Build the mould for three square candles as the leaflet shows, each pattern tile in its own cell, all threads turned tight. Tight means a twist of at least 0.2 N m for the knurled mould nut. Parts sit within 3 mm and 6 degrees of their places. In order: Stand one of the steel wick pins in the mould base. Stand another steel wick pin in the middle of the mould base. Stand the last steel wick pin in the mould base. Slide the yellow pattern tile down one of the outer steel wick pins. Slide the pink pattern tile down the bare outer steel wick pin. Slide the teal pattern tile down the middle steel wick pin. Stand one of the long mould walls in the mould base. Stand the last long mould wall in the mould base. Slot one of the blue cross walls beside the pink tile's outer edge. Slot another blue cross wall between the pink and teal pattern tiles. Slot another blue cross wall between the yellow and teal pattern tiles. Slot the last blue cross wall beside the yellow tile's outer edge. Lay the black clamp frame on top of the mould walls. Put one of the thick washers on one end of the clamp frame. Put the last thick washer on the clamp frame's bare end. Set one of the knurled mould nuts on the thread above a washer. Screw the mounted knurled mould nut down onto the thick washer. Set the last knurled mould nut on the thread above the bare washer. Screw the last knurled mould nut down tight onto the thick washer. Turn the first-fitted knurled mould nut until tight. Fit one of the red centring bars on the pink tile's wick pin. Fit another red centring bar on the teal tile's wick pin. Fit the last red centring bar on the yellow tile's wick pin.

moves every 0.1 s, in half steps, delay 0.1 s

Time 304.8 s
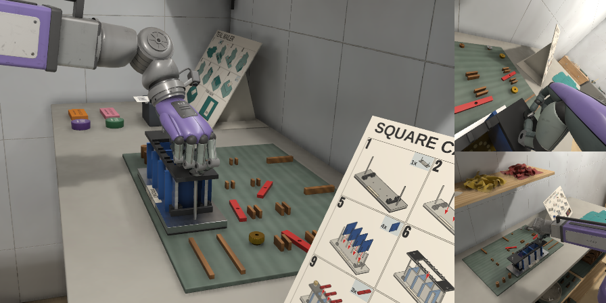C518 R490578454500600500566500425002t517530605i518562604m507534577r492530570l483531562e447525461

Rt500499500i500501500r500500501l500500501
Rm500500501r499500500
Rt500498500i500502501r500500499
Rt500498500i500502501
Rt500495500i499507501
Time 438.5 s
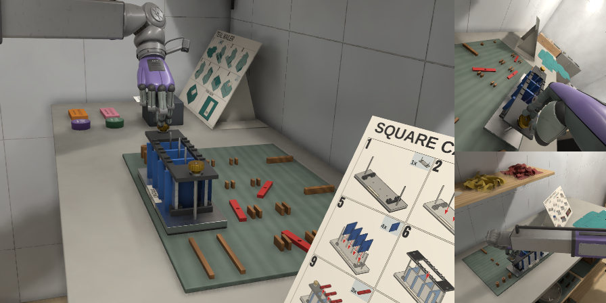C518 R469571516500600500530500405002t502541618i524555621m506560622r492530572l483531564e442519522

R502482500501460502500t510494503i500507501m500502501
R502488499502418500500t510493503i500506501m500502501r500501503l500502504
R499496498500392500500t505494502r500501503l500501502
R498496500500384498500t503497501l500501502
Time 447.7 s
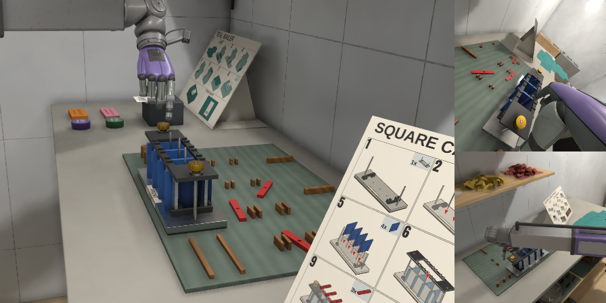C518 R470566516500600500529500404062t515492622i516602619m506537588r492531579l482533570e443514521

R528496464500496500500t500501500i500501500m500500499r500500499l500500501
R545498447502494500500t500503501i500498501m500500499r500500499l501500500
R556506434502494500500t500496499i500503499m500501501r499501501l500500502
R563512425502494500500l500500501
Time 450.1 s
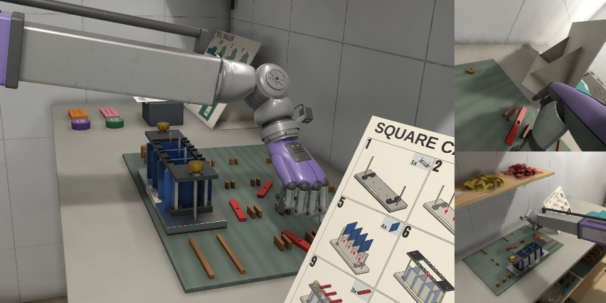C518 R536592441498600503554504416062t515493622i515602619m506537587r491532579l482532570e496536453

hold
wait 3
R498506500
R496514501500500498500
R496526501
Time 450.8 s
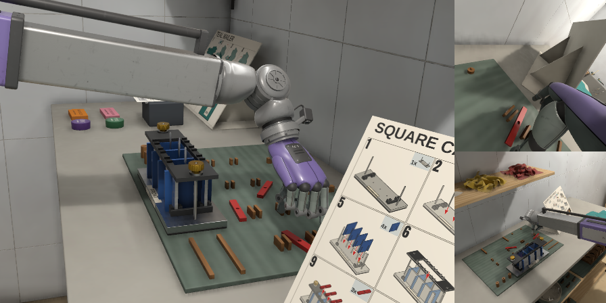C518 R536593441498600503554503416062t515493622i515602619m506537587r491532579l482532570e496537453

R496534501
R498536500500502500500
R498528500
R499516498
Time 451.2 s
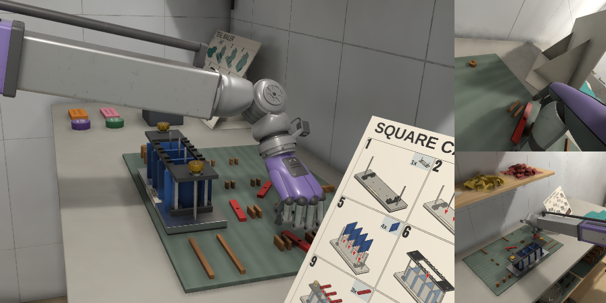C518 R536600442499600503553503415062t515493622i515602619m506537587r491532579l482532570e496543453

R499510498
hold
hold
hold
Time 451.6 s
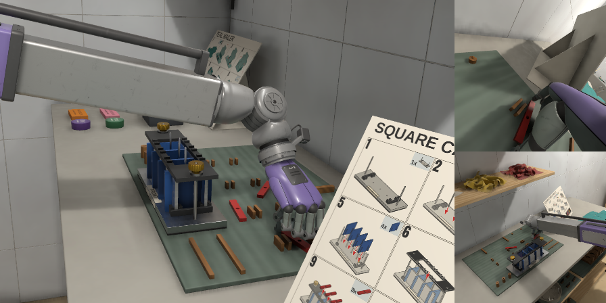C518 R536601442498600503553504415062t515492622i515602619m506537587r491532579l482532570e496544453

Rt500503500i500497501
Rt500505500i500496501
Ri500496501
Rt500506500i500496501
Ri500499500
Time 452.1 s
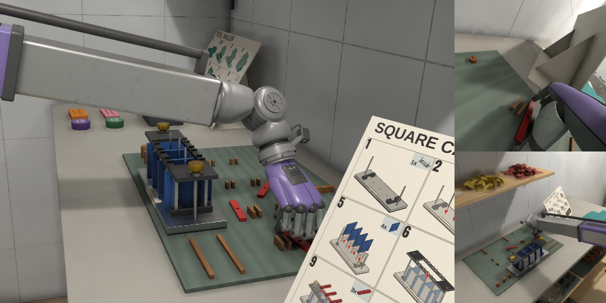C518 R536601442498600503553504416058t515494622i515598620m506537587r491532579l482532570e496544453

Rt500506500
Rt500506500
Ri500501500
hold
Rt500505500
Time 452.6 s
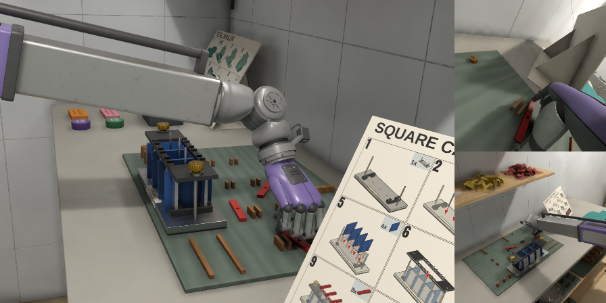C518 R536601442498600503553504416056t515497622i515599620m506537587r491532579l482532570e496544453

Rt500505500i500498500
Rt500505500i500497501
Rt500505500i500498500
Rt500505500i500501500
Ri500498500
Rt500505500i500496501
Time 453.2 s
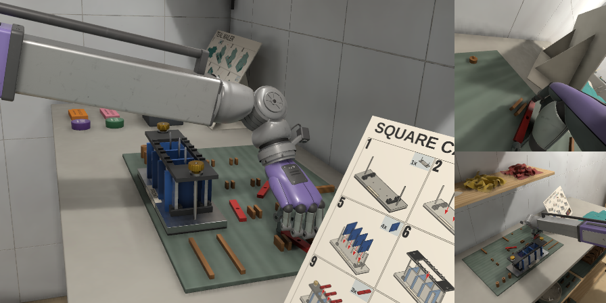C518 R536601442498600503553504416054t515498622i515598620m506537587r491532579l482532570e496544453

Rt500501500i500497501
Ri500501500
Rt500505501i500501500m500499499r500499499
Rt500509501i500497501m501498496r501499496l501500497
Rt500512500i500494501l502499496
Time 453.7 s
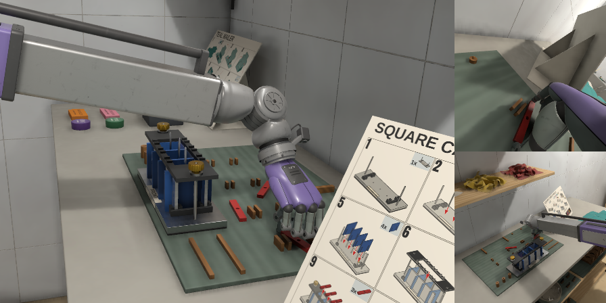C518 R536601442498600503553504416053t515498622i515597621m506536586r491531578l482532570e496544453

Rm500498496r500499496
Rm500498496r500499496l502499496
Rm500498496r500499496l501499496
Rm500499496r500499496l501499496
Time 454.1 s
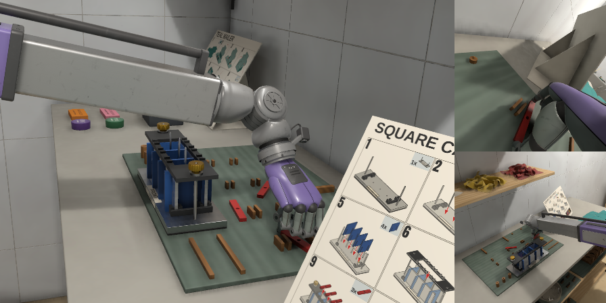C518 R536601442498600503553504416050t515500622i515596621m506534581r492530574l483531565e496544453

Rm500499496r500499496l501500497
R500498498m500499496r500499496
R499492498
R498478500498498500500t500508501i500494502m500500497r500499496l500501498
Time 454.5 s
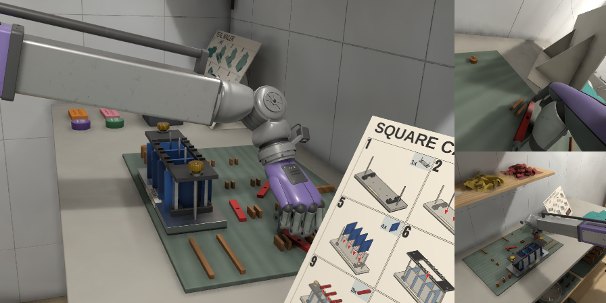C518 R536601442498600503553504415048t515502622i515597620m507532576r492529570l484530561e496544453

R493462502498496500500
R482450512500490498500
R469444523500482498500
R456444534500474500500m500500499r500501498
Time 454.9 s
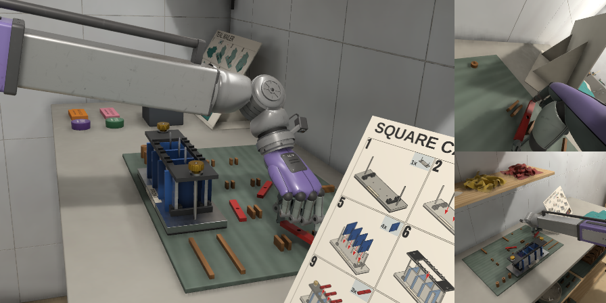C518 R533592445499600503559503420048t515501622i515596621m507532574r492528567l483531559e491536454

R448446542500468500500
R442448547500464500500
R440448549500462500500
R442446549500464500500
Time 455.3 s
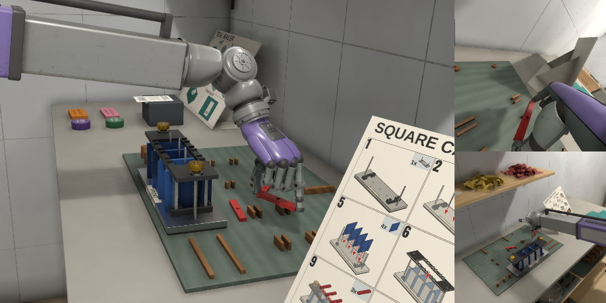C518 R523583452498600502575502433048t515501622i515596621m507532573r492529566l483531559e476527457

R440448549502464500500
R440450549502464500500
R440450549500462500500
R442454549500462500500
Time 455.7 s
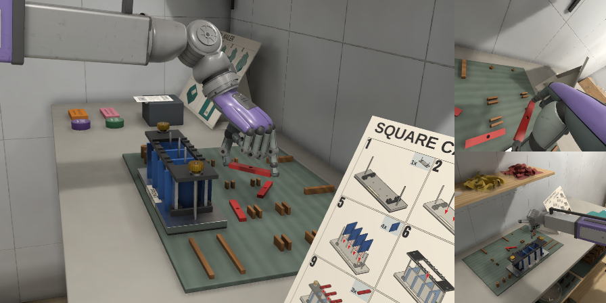C518 R512573463498600501589502455048t515501622i515596621m507532573r492529566l483531559e462519460

R442458547501464502500
R442468547501464502500
R440476547502464500500
R440486549502462500500
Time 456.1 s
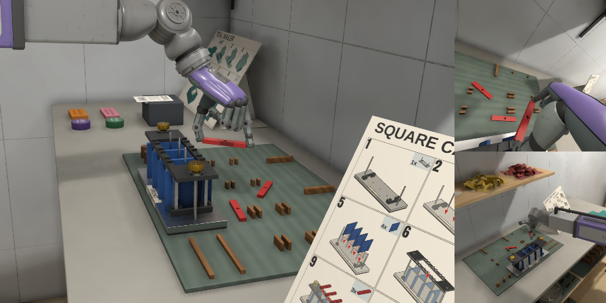C518 R500565473497600500598503479048t515501622i515596621m507532573r492529566l483531559e450513462

R442494547500464500500
R442496549500464500500
R440498549501464502500
R440498549501462502500
